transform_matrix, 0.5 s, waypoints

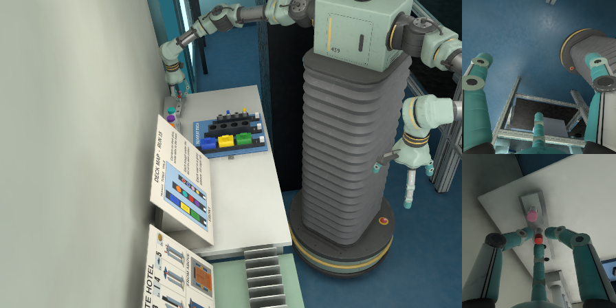R 310 -742 52, 0 0 -100, 8 100 0, 22, tips 0 -19 147, 17 9 147, -16 9 147. L 455 381 272, 0 0 -100, 0 -100 0, 142, tips 0 82 147, 71 -41 147, -71 -41 147. Base. Camera 1297 593 1136, -51 -53 -67, -65 75 -11
right matrix: -0.997 0.083 0.002 0.310 0.083 0.997 -0.001 -0.742 -0.002 -0.001 -1.000 0.052; gripper: 0.022; thumb: 0.000 -0.019 0.147; index: 0.017 0.009 0.147; middle: -0.016 0.009 0.147
left matrix: 1.000 0.000 -0.002 0.455 0.000 -1.000 0.000 0.381 -0.002 0.000 -1.000 0.272; gripper: 0.142; thumb: 0.000 0.082 0.147; index: 0.071 -0.041 0.147; middle: -0.071 -0.041 0.147
base: 0.000 0.000 0.000

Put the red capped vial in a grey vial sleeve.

right matrix: -0.997 0.083 0.002 0.310 0.083 0.997 -0.001 -0.743 -0.003 -0.001 -1.000 0.052; gripper: 0.000; thumb: 0.000 -0.011 0.147; index: 0.008 0.004 0.147; middle: -0.009 0.005 0.147
left matrix: 1.000 0.000 -0.003 0.455 0.000 -1.000 0.001 0.381 -0.003 -0.001 -1.000 0.272
